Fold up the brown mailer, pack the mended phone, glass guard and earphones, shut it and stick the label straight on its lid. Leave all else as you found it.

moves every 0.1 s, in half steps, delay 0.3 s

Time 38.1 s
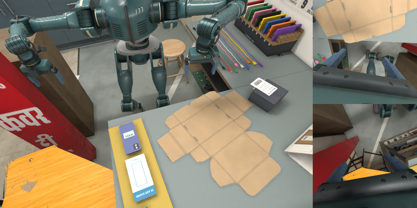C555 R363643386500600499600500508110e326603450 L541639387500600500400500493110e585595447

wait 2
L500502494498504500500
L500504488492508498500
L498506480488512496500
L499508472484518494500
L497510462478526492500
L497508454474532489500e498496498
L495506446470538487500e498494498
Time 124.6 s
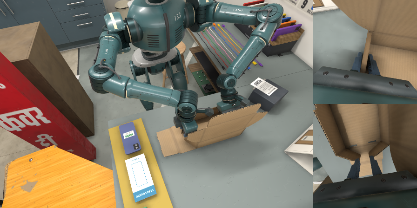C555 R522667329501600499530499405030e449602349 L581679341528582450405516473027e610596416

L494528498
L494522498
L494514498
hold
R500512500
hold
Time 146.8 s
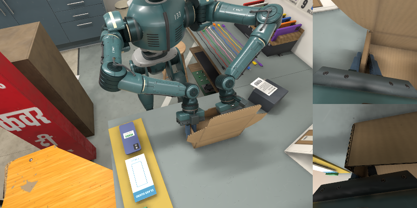C555 R529677324505581441595515529016e458602350 L580679341529581450405517473024e608595414

hold
R502532500498500504509
hold
R502528498498498502509
hold
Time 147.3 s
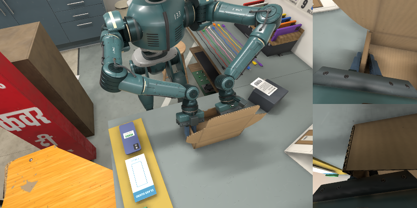C555 R529678325504581442595516528019e459603350 L580679341530581450406518472024e608595414

R502526498
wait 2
R502526498496500502505
R502528498
hold
R502528498496498502505
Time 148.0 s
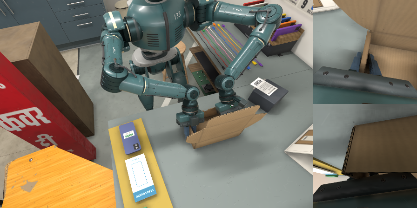C555 R529679325503582442594517528019e459603350 L580679341530581450406518472024e608595414

hold
hold
R502530498496498504509
hold
R502532498
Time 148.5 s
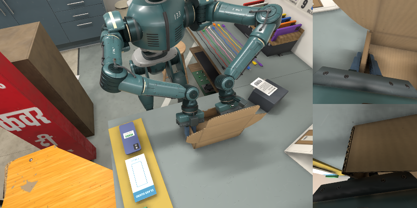C555 R529679325504582443595515528017e459603350 L580678341530581450406518472024e608595414

R502532498496500504509
hold
R502532498496500504510
R502532498496500502506
hold
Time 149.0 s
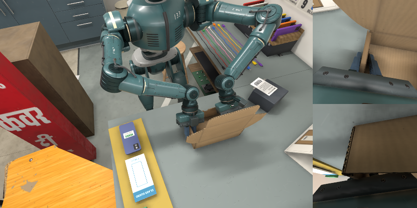C555 R529679325504582442595516528018e459603350 L580678341530581450406518472024e608595414

hold
R502528498
R502522498
R502516498
R502514498
hold
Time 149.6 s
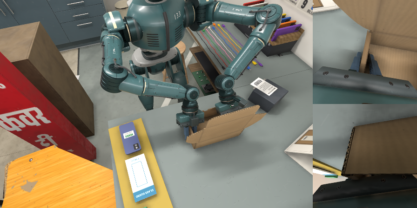C555 R529679325504582443594516529024e459603350 L580679341530581450406518472024e608595414

hold
R500506498496502498504 L502506496496500504504
R498492498500502494513 L502492492496500508506
R494462504506502488500 L500458496496502516500
R490430512512502484510 L496424508500500522500
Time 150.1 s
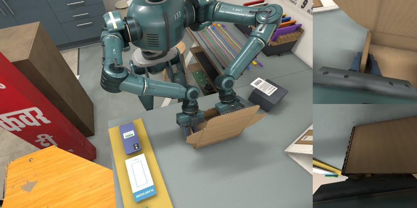C555 R529679325504582442595516529026e459603350 L580679341529582450405517472028e608595414

R478416524522502486500 L495408526512496524500
R459426529530500495509 L499416536520492524500
R434450523530498501500 L507438532518482522500
R414472512528498505510 L518458522512472518500
R400488502524498506500 L524474512506466516500
